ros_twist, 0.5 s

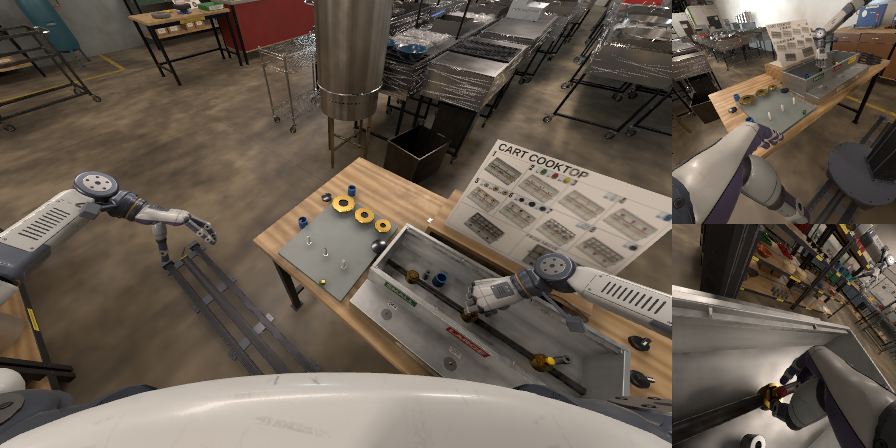R 323 -399 865, 0 1 -100, -10 99 1, 14, tips 16 27 124, 15 67 125, 7 44 67, -9 40 60, -22 40 54. L 442 391 1012, -44 -23 -87, -47 88 0, 96, tips 15 12 123, 21 -106 124, 4 -106 125, -13 -107 122, -28 -104 102. Base. Head 0 52. Camera 125 0 1523, 62 0 -79, 0 -100 0

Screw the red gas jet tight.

right_twist: {linear: {x: 0.000, y: -0.001, z: -0.001}, angular: {x: -0.02, y: -0.01, z: 1.89}}
right_gripper: {position: 0.013}
right_thumb: {thumb_x: -0.002, thumb_y: 0.002, thumb_z: 0.001}
right_index: {index_x: 0.001, index_y: -0.003, index_z: 0.001}
right_middle: {middle_x: 0.000, middle_y: -0.003, middle_z: 0.009}
right_ring: {ring_x: -0.002, ring_y: 0.000, ring_z: 0.001}
right_little: {little_x: -0.001, little_y: -0.001, little_z: 0.006}
left_twist: {linear: {x: 0.000, y: 0.000, z: 0.000}, angular: {x: 0.00, y: 0.00, z: 0.00}}
left_gripper: {position: 0.096}
left_thumb: {thumb_x: 0.000, thumb_y: 0.000, thumb_z: 0.000}
left_index: {index_x: 0.000, index_y: 0.000, index_z: 0.000}
left_middle: {middle_x: 0.000, middle_y: 0.000, middle_z: 0.000}
left_ring: {ring_x: 0.000, ring_y: 0.000, ring_z: 0.000}
left_little: {little_x: 0.000, little_y: 0.000, little_z: 0.000}
cmd_vel: {linear: {x: 0.000, y: 0.000}, angular: {z: 0.000}}
head: {pan: 0.00, tilt: 0.00}
